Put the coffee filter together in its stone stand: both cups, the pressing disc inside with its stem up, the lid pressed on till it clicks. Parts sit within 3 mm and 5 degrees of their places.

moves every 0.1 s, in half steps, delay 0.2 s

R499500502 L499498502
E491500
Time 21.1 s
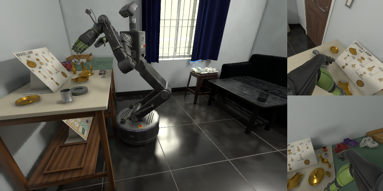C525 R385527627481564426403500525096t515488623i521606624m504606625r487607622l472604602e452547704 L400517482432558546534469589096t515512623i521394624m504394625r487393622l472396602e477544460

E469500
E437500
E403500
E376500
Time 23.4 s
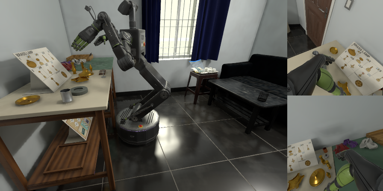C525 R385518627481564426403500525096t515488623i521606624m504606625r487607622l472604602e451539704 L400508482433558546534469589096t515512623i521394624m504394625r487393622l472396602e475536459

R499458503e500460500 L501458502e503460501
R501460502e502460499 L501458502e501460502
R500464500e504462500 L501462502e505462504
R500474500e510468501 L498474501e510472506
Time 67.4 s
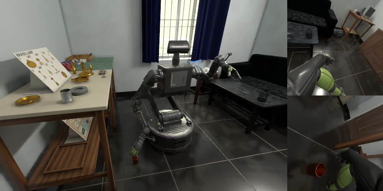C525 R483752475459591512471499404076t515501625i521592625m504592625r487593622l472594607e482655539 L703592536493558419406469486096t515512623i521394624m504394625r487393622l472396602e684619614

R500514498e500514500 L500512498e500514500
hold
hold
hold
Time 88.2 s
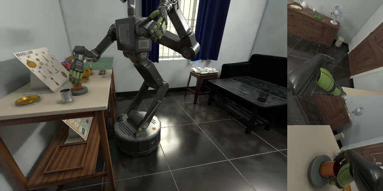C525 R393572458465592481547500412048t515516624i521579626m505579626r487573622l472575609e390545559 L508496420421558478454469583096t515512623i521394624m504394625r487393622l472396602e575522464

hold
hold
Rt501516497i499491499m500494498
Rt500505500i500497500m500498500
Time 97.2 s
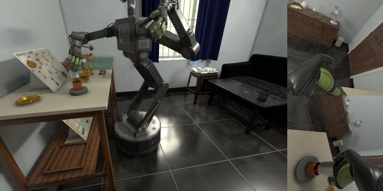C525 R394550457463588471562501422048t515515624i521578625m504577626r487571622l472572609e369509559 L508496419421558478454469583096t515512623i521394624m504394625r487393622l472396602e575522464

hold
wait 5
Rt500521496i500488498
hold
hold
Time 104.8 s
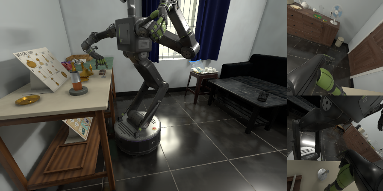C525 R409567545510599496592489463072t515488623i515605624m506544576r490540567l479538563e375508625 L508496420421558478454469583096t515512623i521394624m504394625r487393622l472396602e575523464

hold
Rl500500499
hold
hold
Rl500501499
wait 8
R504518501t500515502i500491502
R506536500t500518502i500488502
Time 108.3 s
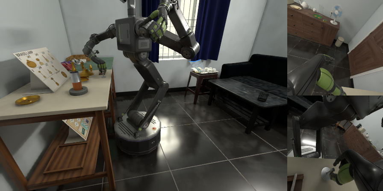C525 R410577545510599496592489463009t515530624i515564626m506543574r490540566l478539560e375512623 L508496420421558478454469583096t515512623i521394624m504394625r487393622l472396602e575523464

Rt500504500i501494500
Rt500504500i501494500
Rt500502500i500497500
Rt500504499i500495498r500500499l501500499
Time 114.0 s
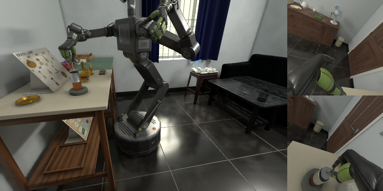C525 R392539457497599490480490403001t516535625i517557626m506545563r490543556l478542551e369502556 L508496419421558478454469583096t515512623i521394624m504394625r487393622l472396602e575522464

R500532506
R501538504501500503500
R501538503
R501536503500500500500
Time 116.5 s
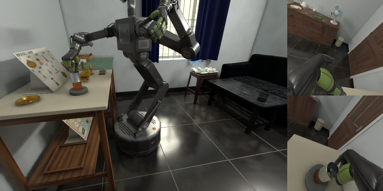C525 R392553457497600492480491402009t515529624i515562625m507544572r490541563l478540558e370509557 L508496419421558478454469583096t515512623i521394624m504394625r487393622l472396602e575522464

R481444523501500503500t501510498i501491498
R466454543501502504500t500498501i500503501m500500502r500500502l500500501e481466536
R451472561502502505500i499507502m500500502r500500502l500500502
R442488575504502506500r500500502
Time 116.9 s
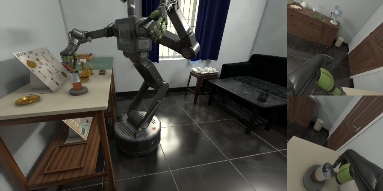C525 R389544460495600492480491402000t516537622i516556623m507543570r490540562l479540557e368503561 L508496419421558478454469583096t515512623i521394624m504394625r487393622l472396602e575522464

R436496579504502506500m499500501r500500501l500500501
R435502583504504506500
R435504583504504508500
R435504583504502508500e497490588
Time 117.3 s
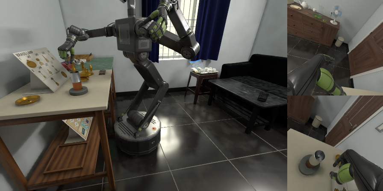C525 R375542479490599495478493403007t515531624i516563625m506543574r490540566l478539560e364502578 L508496420421558478454469583096t515512623i521394624m504394625r487393622l472396602e575522464

R433504583504502506500e501488587
R432502584504504506500e506490585
R432504584504504506500e511494578
R433502583504504508500e515490579
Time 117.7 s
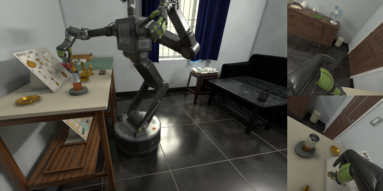C525 R362543494486599497476494403007t515531625i516563625m506543574r490540566l478539560e364500597 L508496419421558478454469583096t515512623i521394624m504394625r487393622l472396602e575523465

R435504583504504506500e519492574
R435504583504504506500e520488569
R433504583504504506500
R432504584504506506500
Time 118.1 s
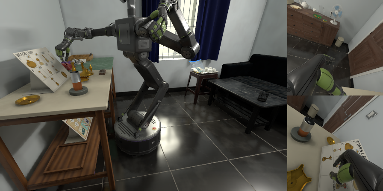C525 R348544512481598500474495404007t515531625i516563625m506543574r490540566l478539560e368498613 L508495420421558478454469583096t515512623i521394624m504394625r487393622l472396602e575523464

R435504583504506508500
R435504583504504508500
R437504584504504506500
R436506586504504506500
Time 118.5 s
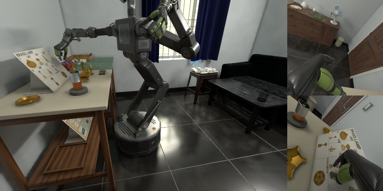C525 R333545530476597504470496405007t515531625i516563625m506543574r490540566l478539560e373497625 L508495420421558478454469583096t515512623i521394624m504394625r487393622l472396602e575523464

R440506587504504506500
R442504588504506508500
R444506588504506508500
R446512587504504506500
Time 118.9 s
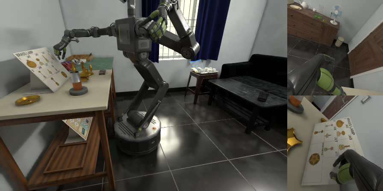C525 R320546549472596507467498405007t515531625i516563625m506543574r490540566l478539560e379495634 L508495420421558478454469583096t515512623i521394624m504394625r487393622l472396602e575523464

R449520586504504506500
R454542577504504506500
R463566563504504506500
R474580544
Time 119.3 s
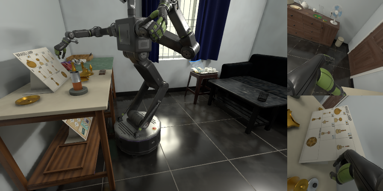C525 R308550568468594511464499407007t515531625i516563625m506543574r490540566l478539560e383495638 L508495420421558478454469583096t515512623i521394624m504394625r487393622l472396602e575523464

R484580526
R493568513
R499550504501500503500e493506491
R500532500e493502491
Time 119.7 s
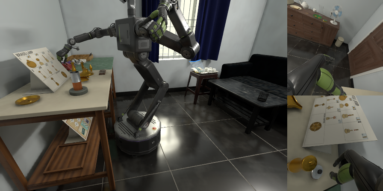C525 R303567577466593513463500407007t515531625i516563625m506543574r490540566l478539560e382498637 L508495420421558478454469583096t515512623i521394624m504394625r487393622l472396602e575523464

R499518497
R501514498
hold
hold
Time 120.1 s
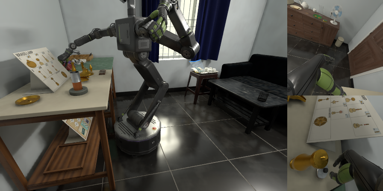C525 R303573577465593513463500407007t515531625i516563625m506543574r490540566l478539560e381499636 L508495420421558478454469583096t515512623i521394624m504394625r487393622l472396602e575523464

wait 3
R500498500
R500502500t500494500i500506500
R497516503t500489500i500511500
R494532504
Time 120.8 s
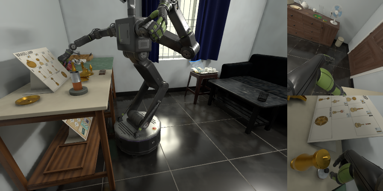C525 R303574577465593513463500407008t515530625i516563625m506543574r490540566l478539560e381499636 L508495420421558478454469583096t515512623i521394624m504394625r487393622l472396602e575523464

R495536502i499506500
R496532501
R498524499t500499500
R500514500
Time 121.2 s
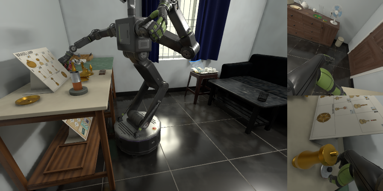C525 R302580578465593513463500407023t515520624i515574625m506543574r490540566l478539560e379502633 L508495420421558478454469583096t515512623i521394624m504394625r487393622l472396602e575523464

R501506498
hold
hold
hold
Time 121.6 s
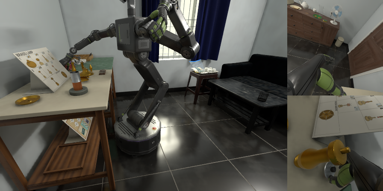C525 R302583578465593513463500407024t515520625i515574625m506543574r490540566l478539560e379502632 L508495420421558478454469583096t515512623i521394624m504394625r487393622l472396602e575523464

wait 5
R501498498
hold
R501500498
hold
hold
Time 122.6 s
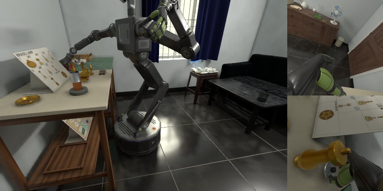C525 R302584577465593513463500407024t515520625i515574625m506543574r490540566l478539560e379502632 L508495420421558478454469583096t515512623i521394624m504394625r487393622l472396602e575523464

Rt500506500i500496500
hold
Rt500501500i500496500
Rt500502500i500499500
Rt501507499i501494499m500501499r500500499l501500499
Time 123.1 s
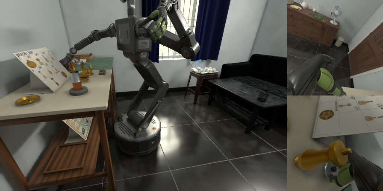C525 R302583578465593513463500407019t515523625i515571625m506543574r490540566l478539560e379502632 L508495420421558478454469583096t515512623i521394624m504394625r487393622l472396602e575523464

Rt501510498i501492498m501500497r500500497l501500497
Rt501508498i501493499
Rt500505499m500500497r500500497
Rt500503500i500497500m500500497r500500497l500500498
Rt500503499i500496499m500500497l500500498
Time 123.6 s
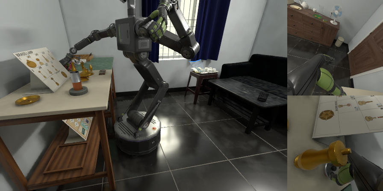C525 R302583577465593513463500407008t516531623i516565624m507543571r490540563l479539557e379502632 L508495420421558478454469583096t515512623i521394624m504394625r487393622l472396602e575523464

Rt500504499i500495499m500500497r500500497l501501498
Rt500504499m500500497r500500497l501501498
Rt500503500i500497500m500500497l500501498
Rr500501498l500500498
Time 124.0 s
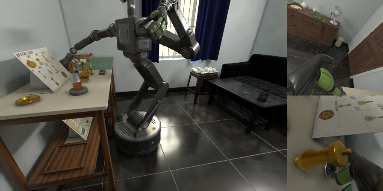C525 R302584577465593513463500407005t516533623i516562624m507543567r490540559l479540554e379502632 L508495420421558478454469583096t515512623i521394624m504394625r487393622l472396602e575523464

Rt500504499i500496499m500501498l500501498
hold
Rr499501499l500501499
Rt500504499r499501499
Rr500502499
hold
R500496500r500501500
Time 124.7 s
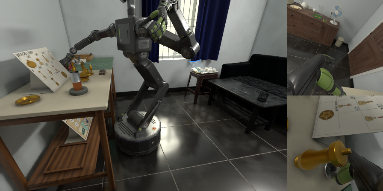C525 R302583578465593513463500407005t515533623i515562624m507544564r490543557l478542552e379502632 L508495420421558478454469583096t515512623i521394624m504394625r487393622l472396602e575523464

R500478500
R501456498
R501440496
R501432498
R502426494
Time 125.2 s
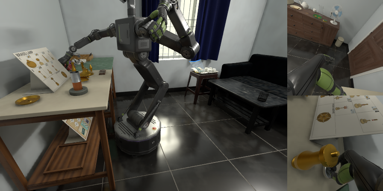C525 R302576577465593514463500407005t515533623i515562624m507544564r490543557l478542552e380500635 L508495420421558478454469583096t515512623i521394624m504394625r487393622l472396602e575523464

R505422493
R506422489501498498500
R507422486501496498500
R512420477500496500500
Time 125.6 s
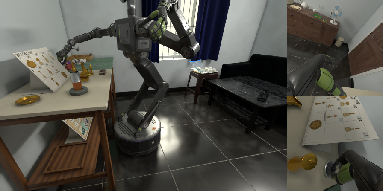C525 R303560576465593513463500407005t515533623i515562624m507544564r490543557l478542552e383496638 L508495420421558478454469583096t515512623i521394624m504394625r487393622l472396602e575523464

R519420471500494500500
R526428456500492500500
R535440442500488500500
R545460425502486501500
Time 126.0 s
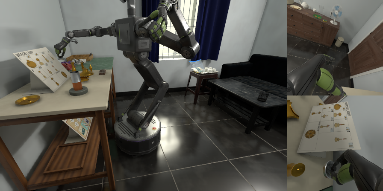C525 R307544570465593512468500405005t515533623i515562624m507544564r490543557l478542552e383494639 L508495420421558478454469583096t515512623i521394624m504394625r487393622l472396602e575523464

R552478417501484498500e478496478
R559490410501482498500
R561494411500482500500
R563498412500482500500
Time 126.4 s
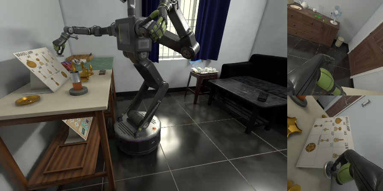C525 R318538552464593508479501402005t515533623i515562624m507544564r490543557l478542552e379493634 L508495420421558478454469583096t515512623i521394624m504394625r487393622l472396602e575522465

R564496414500480500500
R565496417498480499500
R567496417498482499500e475502457
R569498418500482500500e473496450
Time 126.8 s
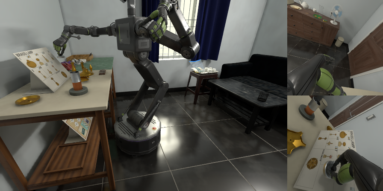C525 R331537533463593503493500400005t515533623i515562624m507544564r490543557l478542552e374495626 L508496420421558478454469583096t515512623i521394624m504394625r487393622l472396602e575522465

R569496418500480500500
R569496418500480500500
R569496418498482499500
R569498418498482499500
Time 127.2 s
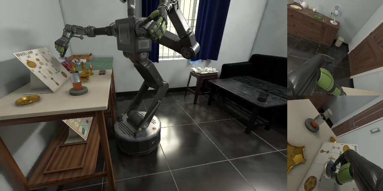C525 R346537515463593498507501400005t515533623i515562624m507544564r490543557l478542552e368495614 L508496420421558478454469583096t515512623i521394624m504394625r487393622l472396602e575523464

R567496417500482500500
R567496417500482500500
R567496417498482499500e488496419
R566496419498482499500
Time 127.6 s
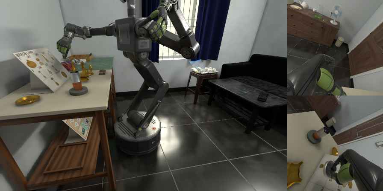C525 R361536497464593493521501402005t515533623i515562624m507544564r490543557l478542552e364497598 L508496420422558478454469583096t515512623i521394624m504394625r487393622l472396602e575523464

R566494419500484500500
R568498420500484500500
R568496420498482499500
R568498420498482499500
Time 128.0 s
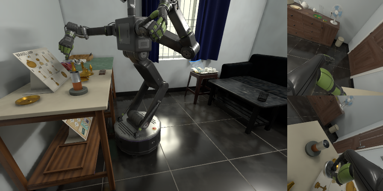C525 R375536479465593488533501406005t515533623i515562624m507544564r490543557l478542552e363496579 L508496420422558478454469583096t515512623i521394624m504394625r487393622l472396602e575522465

R565502423500484500500e520498414
R555512434500486500500e519500426 Le499500496
R544520448498488499500t500506499i501494499m500501499
R528528469498492499500t500508498i501492498r500500499
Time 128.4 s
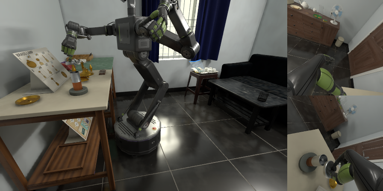C525 R389537461467593484544501410005t515533623i515562624m507544564r490543557l478542552e367496561 L508496419422558478454469583096t515512623i521394624m504394625r487393622l472396602e575522465

R513520488t500509497i502490497l500500499
R503520499t500504499i501495499
R499514502
Ri500496499
